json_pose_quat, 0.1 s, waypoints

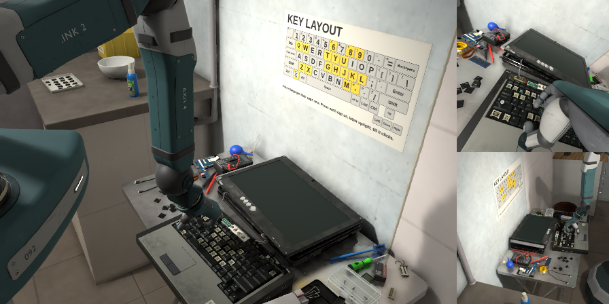R 270 375 61, -35 12 -93, 86 44 -27, 20, tips 17 22 107, 17 71 108, 6 44 74. Base. Camera 387 -313 695, -4 86 -51, 100 5 0
{"arm": {"position": [0.270, 0.375, 0.061], "rotation": [0.183, -0.529, -0.827, 0.046], "gripper": 0.020, "thumb": [0.017, 0.022, 0.107], "index": [0.017, 0.071, 0.108], "middle": [0.006, 0.044, 0.074]}, "base": [0.000, 0.000, 0.000]}

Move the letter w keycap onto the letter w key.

{"arm": {"position": [0.278, 0.375, 0.056], "rotation": [0.138, -0.469, -0.872, -0.037], "gripper": 0.018, "thumb": [0.017, 0.024, 0.106], "index": [0.017, 0.067, 0.108]}}
